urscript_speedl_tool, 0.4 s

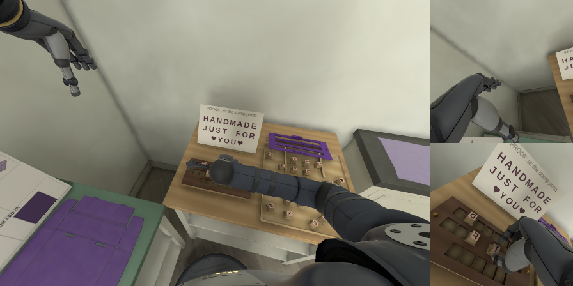R 29 608 345, 0 100 0, 23 0 97, 14, tips 15 27 124, 15 66 126, 7 44 64, -10 43 58, -22 41 53. L -300 191 357, 0 100 0, 21 0 -98, 96, tips 15 12 123, 21 -106 124, 4 -106 125, -13 -107 122, -28 -104 102. Base. Camera 665, 0 77 64, 100 0 0

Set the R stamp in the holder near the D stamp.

speedl(in_tool([-0.156, 0.024, -0.054, 0.00, 0.00, -0.64]), a=5) # right
rq_move(212) # right
set_thumb([0.000, 0.000, 0.000]) # right
set_index([0.000, 0.000, 0.000]) # right
set_middle([-0.001, -0.001, 0.017]) # right
set_ring([0.000, -0.001, 0.011]) # right
set_little([0.000, -0.001, 0.009]) # right
speedl(in_tool([0.000, 0.000, 0.000, 0.00, 0.00, 0.00]), a=5) # left
rq_move(0) # left
set_thumb([0.000, 0.000, 0.000]) # left
set_index([0.000, 0.000, 0.000]) # left
set_middle([0.000, 0.000, 0.000]) # left
set_ring([0.000, 0.000, 0.000]) # left
set_little([0.000, 0.000, 0.000]) # left
set_base([0.000, 0.000, 0.000])
